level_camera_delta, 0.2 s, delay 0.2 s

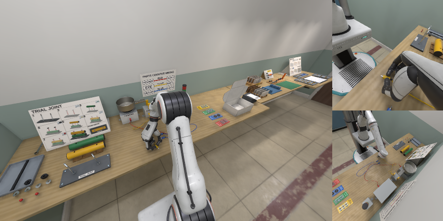R -69 693 477, 33 93 -18, -73 13 -67, 0, tips 24 51 154, 26 79 157, 9 62 91, -14 58 81, -31 58 73. Base. Camera 707, 0 60 80, 100 0 0

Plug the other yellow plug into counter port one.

R502480515508524505501t500505498i501495497m500501498r500503498l500501499 B500500500
